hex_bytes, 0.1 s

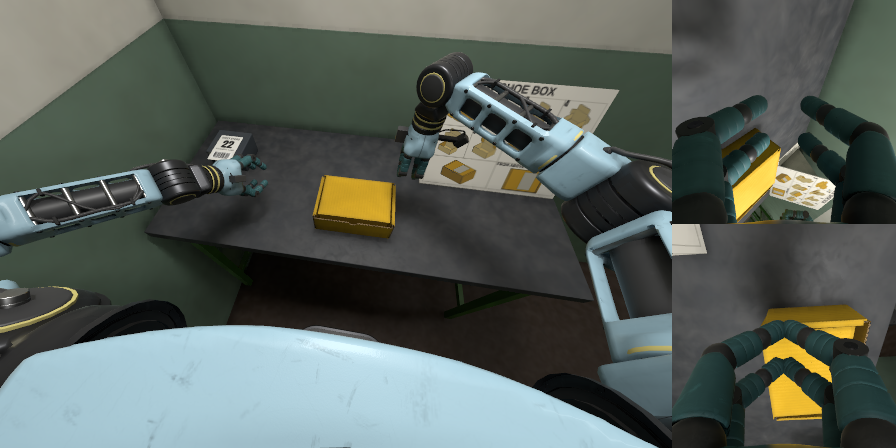R 182 427 398, 0 100 0, -20 0 -98, 0, tips 18 -5 130, 19 5 130, -19 4 130, -19 -6 129. L -214 464 423, 40 63 67, 0 -73 69, 26, tips 18 21 131, 19 -21 131, -19 -21 131, -19 21 131. Base. Camera 586, 0 87 50, 100 0 0

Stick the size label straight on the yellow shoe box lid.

800800800800800800FFF80080080080080080080080080080080080093980E81675489E857C60800800800800800800800800800800800800800800800
